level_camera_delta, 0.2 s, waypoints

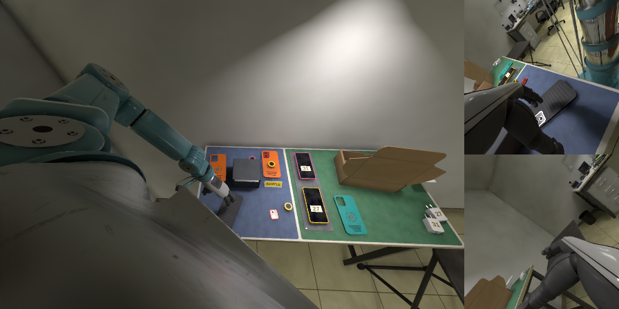R 497 625 -282, 12 -11 99, 99 11 -11, 96, tips 15 -12 123, 21 106 124, 4 106 125. L -61 661 299, -15 99 9, -93 -17 33, 86, tips 15 4 124, 21 -97 126, 4 -98 125. Base. Head 42 52. Camera 728, 0 79 61, 100 0 0

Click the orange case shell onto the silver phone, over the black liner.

R500500500 L497466528509495489501t500500500i499500499m500500500 B500500500
